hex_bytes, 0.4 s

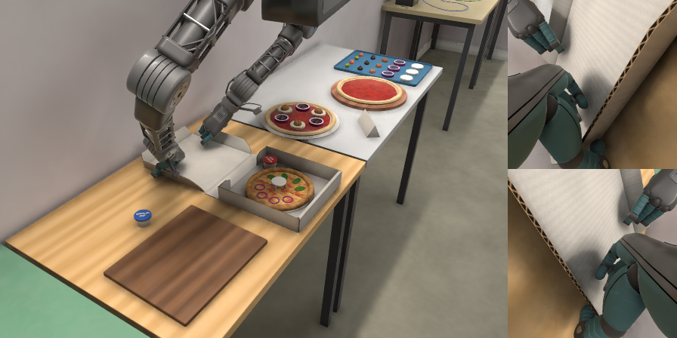R -154 797 1387, -40 81 43, -54 17 -82, 25, tips 18 19 107, 16 74 109, 6 43 73, -10 41 64. L -279 808 1203, -50 82 27, -55 -6 -83, 30, tips 17 -16 107, 16 -76 106, 6 -44 74, -10 -41 66. Base. Camera 811, 0 55 83, 100 0 0

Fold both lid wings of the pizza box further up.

7BE90D7A793A80072BAF27F57F97F8800800800800800800800800800800800800800800800ADE7ED7F680B8007F680E800800800800800800800800800
